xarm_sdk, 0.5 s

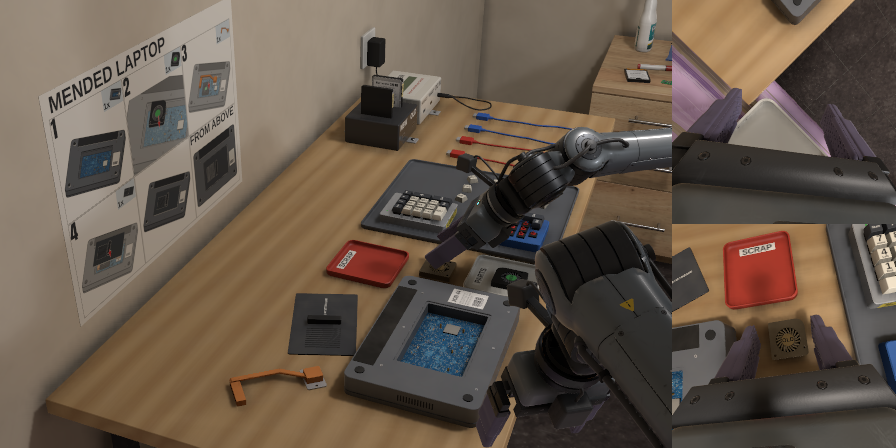R 620 -222 48, 68 0 -73, 0 -100 1, 61. L 391 231 130, 23 -27 -93, -81 -59 -3, 94. Camera 313 979 797, 33 -80 -50, -92 -38 0
right.set_servo_cartesian([619.9, -222.4, 47.6, 179.6, -42.8, 0.3])
right.set_gripper_position(549)
left.set_servo_cartesian([390.7, 231.4, 130.4, -178.1, -20.7, -54.4])
left.set_gripper_position(850)

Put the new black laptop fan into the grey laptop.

right.set_servo_cartesian([531.3, -231.7, 76.7, 179.9, -42.0, 2.3])
right.set_gripper_position(594)
left.set_servo_cartesian([390.3, 231.2, 130.3, -178.1, -20.7, -54.4])
